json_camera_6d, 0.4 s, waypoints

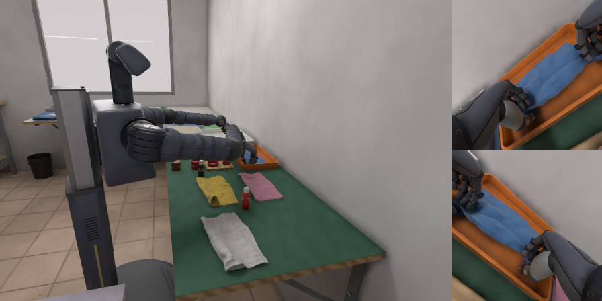R 122 65 1344, -3 93 37, 92 -12 36, 17, tips 15 31 124, 20 63 125, 4 63 126, -13 63 122, -28 66 109. L 74 4 1513, 0 96 29, -98 6 -19, 18, tips 15 -31 125, 21 -64 125, 4 -63 125, -13 -63 122, -28 -65 109. Base. Camera 522, 3 -95 -33
{"right": {"position": [0.122, 0.065, 1.344], "rotation": [-0.380, -0.349, 0.857, 0.925, -0.117, 0.362], "gripper": 0.017, "thumb": [0.015, 0.031, 0.124], "index": [0.020, 0.063, 0.125], "middle": [0.004, 0.063, 0.126], "ring": [-0.013, 0.063, 0.122], "little": [-0.028, 0.066, 0.109]}, "left": {"position": [0.074, 0.004, 1.513], "rotation": [0.195, 0.287, -0.938, -0.981, 0.055, -0.187], "gripper": 0.018, "thumb": [0.015, -0.031, 0.125], "index": [0.021, -0.064, 0.125], "middle": [0.004, -0.063, 0.125], "ring": [-0.013, -0.063, 0.122], "little": [-0.028, -0.065, 0.109]}, "base": [0.000, 0.000, 0.000]}

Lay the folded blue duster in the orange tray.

{"right": {"position": [0.123, 0.063, 1.344], "rotation": [-0.379, -0.349, 0.857, 0.925, -0.117, 0.362], "gripper": 0.024, "thumb": [0.015, 0.028, 0.124], "index": [0.021, 0.069, 0.125], "middle": [0.004, 0.067, 0.125], "ring": [-0.013, 0.066, 0.122], "little": [-0.027, 0.068, 0.109]}, "left": {"position": [0.075, 0.003, 1.513], "rotation": [0.196, 0.287, -0.938, -0.981, 0.055, -0.188], "gripper": 0.023, "thumb": [0.015, -0.028, 0.125], "index": [0.021, -0.067, 0.125], "middle": [0.004, -0.066, 0.125], "ring": [-0.013, -0.066, 0.122], "little": [-0.028, -0.068, 0.109]}, "base": [0.000, 0.000, 0.000]}
